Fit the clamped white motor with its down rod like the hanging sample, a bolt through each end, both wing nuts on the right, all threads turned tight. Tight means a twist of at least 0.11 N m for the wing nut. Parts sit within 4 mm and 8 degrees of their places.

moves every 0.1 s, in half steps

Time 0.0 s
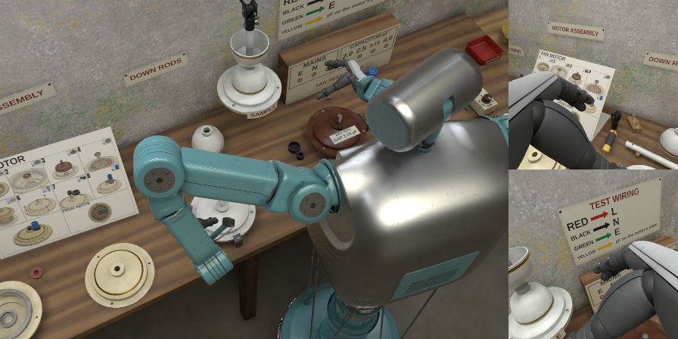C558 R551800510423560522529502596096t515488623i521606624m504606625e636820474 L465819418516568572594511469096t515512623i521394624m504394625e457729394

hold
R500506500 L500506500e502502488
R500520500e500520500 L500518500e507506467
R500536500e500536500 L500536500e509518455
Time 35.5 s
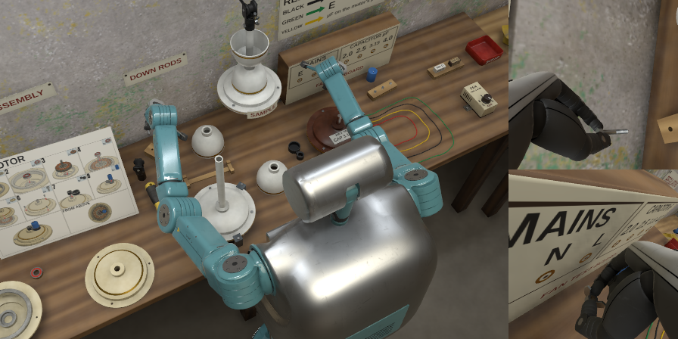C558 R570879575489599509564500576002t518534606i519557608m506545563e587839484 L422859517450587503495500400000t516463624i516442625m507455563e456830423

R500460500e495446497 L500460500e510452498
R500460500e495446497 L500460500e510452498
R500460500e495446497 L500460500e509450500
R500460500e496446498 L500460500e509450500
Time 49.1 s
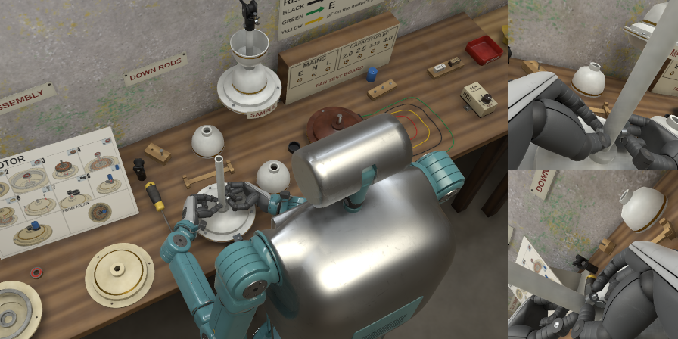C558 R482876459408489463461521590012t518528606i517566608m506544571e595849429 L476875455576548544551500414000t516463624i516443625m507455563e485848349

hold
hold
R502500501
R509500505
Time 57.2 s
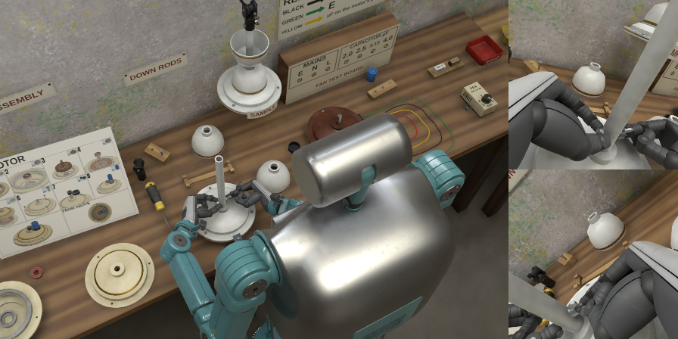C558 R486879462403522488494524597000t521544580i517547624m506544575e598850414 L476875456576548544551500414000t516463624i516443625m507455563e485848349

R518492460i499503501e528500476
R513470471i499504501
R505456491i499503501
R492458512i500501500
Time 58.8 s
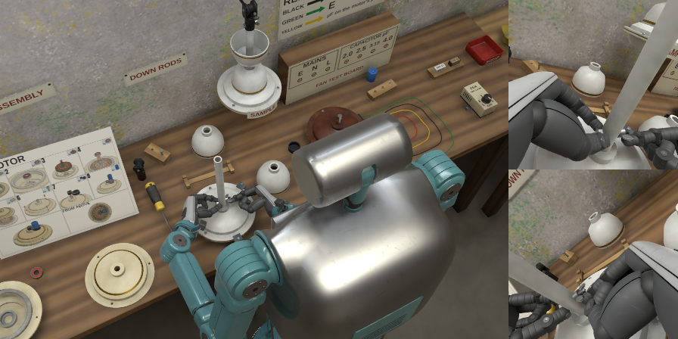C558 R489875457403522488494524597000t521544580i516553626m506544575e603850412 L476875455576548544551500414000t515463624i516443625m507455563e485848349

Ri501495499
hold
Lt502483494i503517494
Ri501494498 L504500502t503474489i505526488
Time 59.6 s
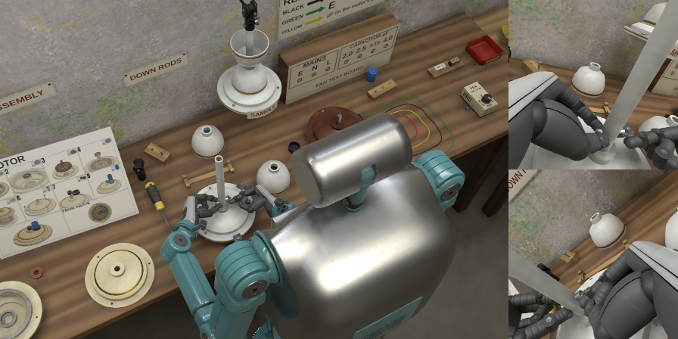C558 R488875457403522488494524597000t521544580i518546624m506544575e603850412 L476875456575548544551500414000t515462624i516443625m507455563e485848350

hold
hold
Ri500499499
R500496500
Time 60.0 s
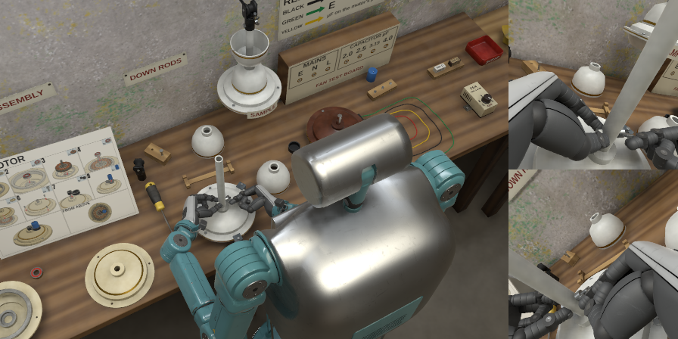C558 R488875457403522488494524597000t521544580i518544622m506544575e603850412 L476875456575548544551500414000t515462624i516443625m507455563e485848350

R500490500i500499500
R499488502
R498490504i500499500
R496490507
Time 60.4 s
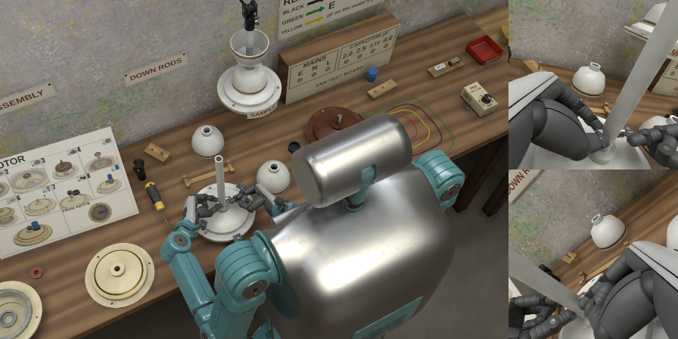C558 R488873457403522488494524597000t521544580i518543623m506544575e603850413 L476875456575548544551500414000t515462624i516443625m507455563e485848350

R495490509
R495492509
R495496509i499504502
R497498510i499505502
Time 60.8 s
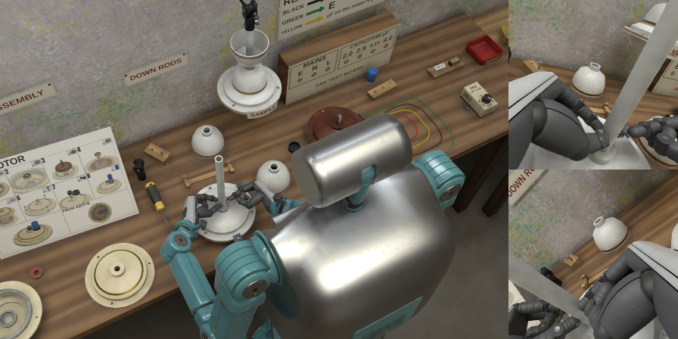C558 R487871459403522488494524597000t521544580i518541622m506544575e602850415 L476875456575548544551500414000t515462624i516443625m507455563e485848350

R496500512i499506502
R494502511i499507502
R494504511
R494506511i499507502 Lt506470485
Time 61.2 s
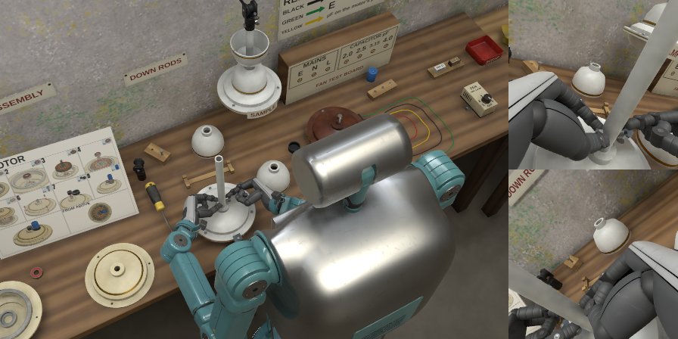C558 R486871461403522488494524597000t521544580i518546623m506544575e601850417 L476875456575548544551500414000t515462624i516443625m507455563e485848350

R496506512i498508502
R497506510i499504501
R498508508
R497510505i500499500 L504500502
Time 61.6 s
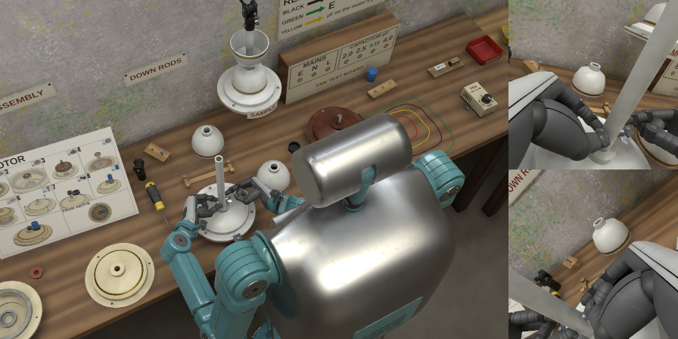C558 R485873463403522488494524597000t521544580i517550624m506544575e600850418 L476875456575548544551500414000t516462624i516443625m507455563e485848350

R498512504i500498500
R501512503i500497499
R503514499i500502501
R501512498i500500499
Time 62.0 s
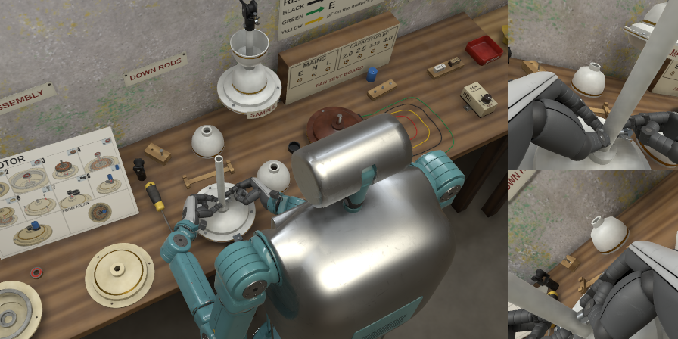C558 R485875463403522488494524597000t521544580i517547624m506544575e599850418 L476875456575548544551500414000t516462624i516443625m507455563e485848350

R502512496i501496498
R505512496i501494498
R505510494i500500501
R505508491i501495498
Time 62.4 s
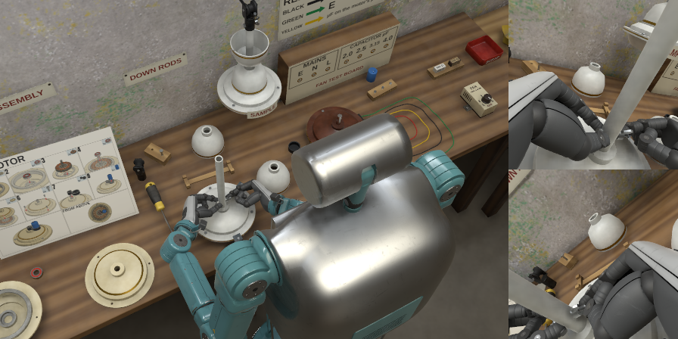C558 R486877462403522488494524597000t521544580i518545623m506544575e599850416 L476875456575548544551500414000t516462624i516443625m507455563e485848350

R505506491
R506506489i501493497
R506502489
R506500488
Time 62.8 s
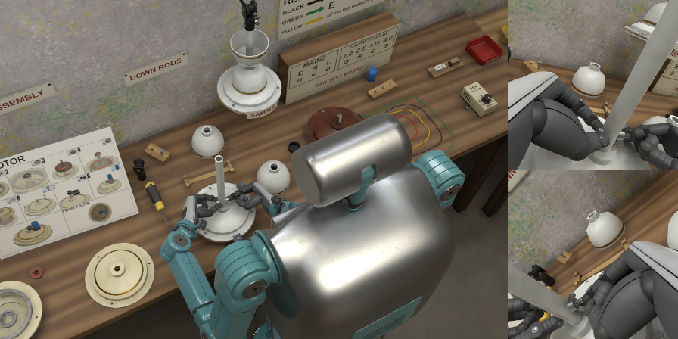C558 R487878461403522488494524597000t521544580i518546624m506544575e599850414 L476875456576548544551500414000t516461624i516443625m507455563e485848350

R507500486i501491496
R506498485 Lt505471487
R506496485i502489495
R507494483
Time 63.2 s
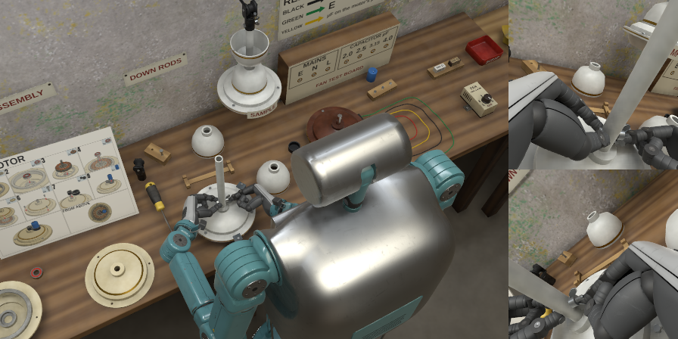C558 R487878460403522489494524597000t521544580i517550625m506544575e600850412 L476875456576548544550500414000t516462624i516443625m507455563e485848350

R507492483i503485493e514500498
R506490485i503483493
R505488487
R505486487
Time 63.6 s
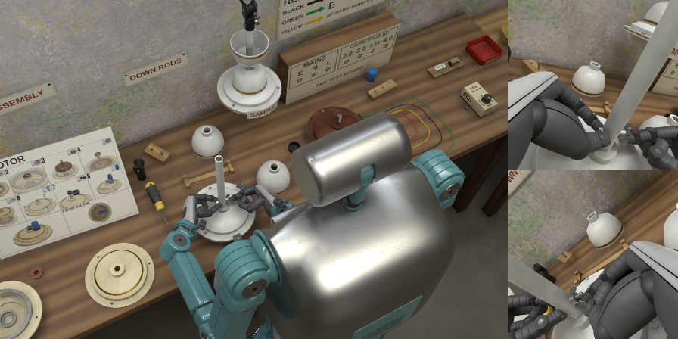C558 R488877458403522489495524597000t521544580i518554626m506544575e602850412 L476875456576549544550499414000t517461624i516442625m507455563e485848350

R502482488i503480491
R500480491i502479491
R503502499500500500500 L501498498
Ri504478491
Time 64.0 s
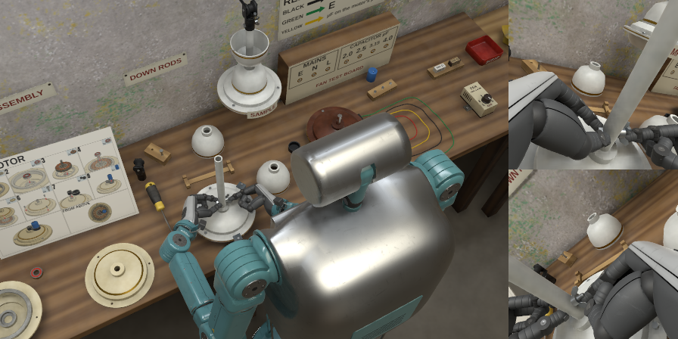C558 R488876459403523489495525597000t521544580i517553626m506544575e602850413 L476875456576548544550499414000t517461624i516442626m507455563e485848349

Ri503479491
L503498499t502472486
R502496492
Ri504481491
R499500497
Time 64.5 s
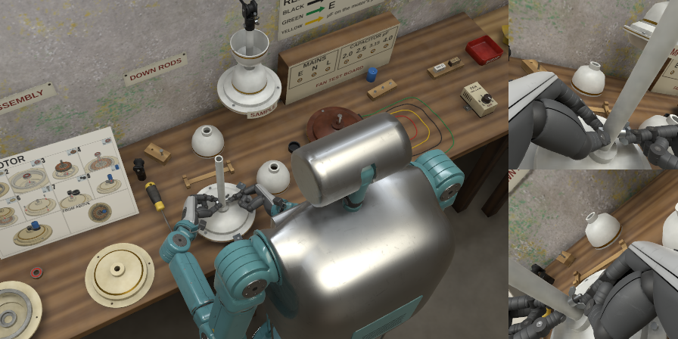C558 R488877459403523490495525597000t521544580i517550625m506544575e602850413 L476875456576548544550499414000t517461624i516442626m507455563e485848349

R493508505
R502508514i504483493
R523504516i503487494 L500500500500500500500
R532500517i503489494 Lt502473487
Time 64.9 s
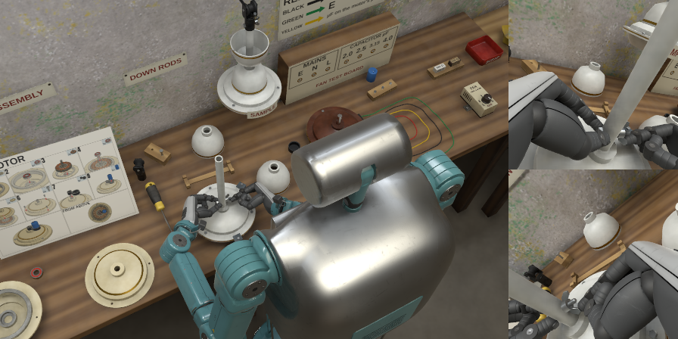C558 R489879462403523489495525597000t521543580i519539621m506544575e602850415 L476875455576548544550499414000t516461624i516442626m507455563e485848350

Ri501495497
R504498505i499505503 L500500500i506532483
Ri498508504
Ri499507503
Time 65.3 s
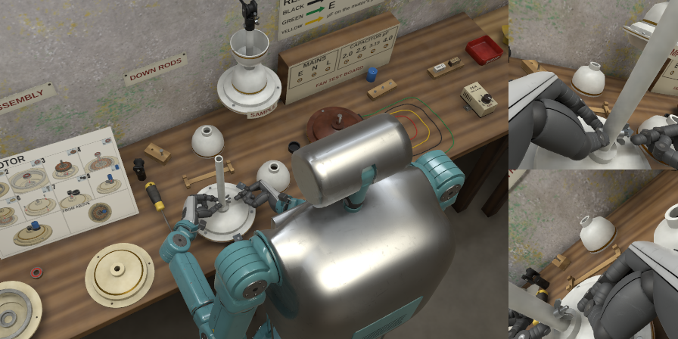C558 R492878463403523489495525597000t521543580i518542623m506544575e605850416 L476875455576548544550499414000t515461624i516442626m507455563e485848350

R499496497i499505502
R498478486501498503500i499506502
R496462473i499504502
R486470475501500503500
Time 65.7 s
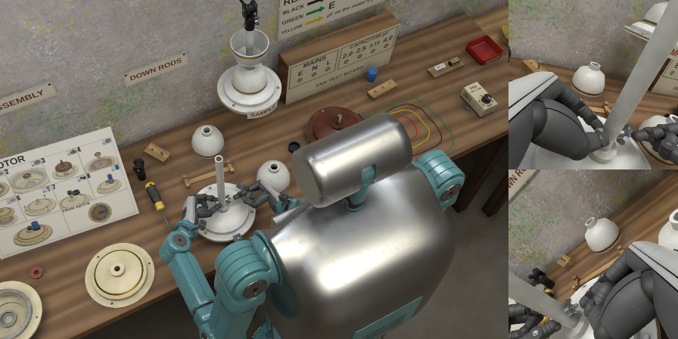C558 R491874460403522488494524597000t521544580i517547624m506544575e606850415 L476875455576548544550499414000t515461624i516442626m507455563e485848350

R476488481e482500491
R480498490e485500499
Re495500502
Ri500499500
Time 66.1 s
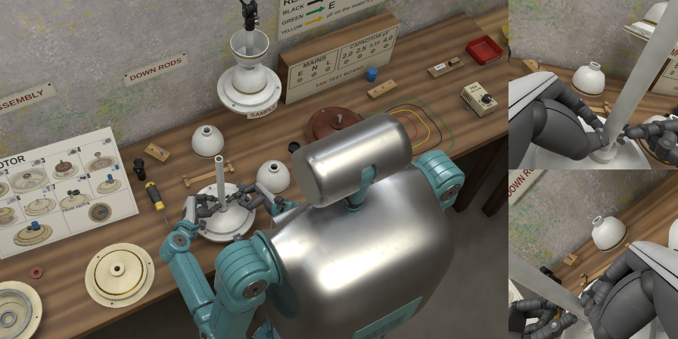C558 R488872458403521489494524597000t521544580i517548624m506544575e603850414 L476875456576548544550499414000t515461624i516442626m507455563e485848350

hold
Ri500499500
hold
R500500500i500501500
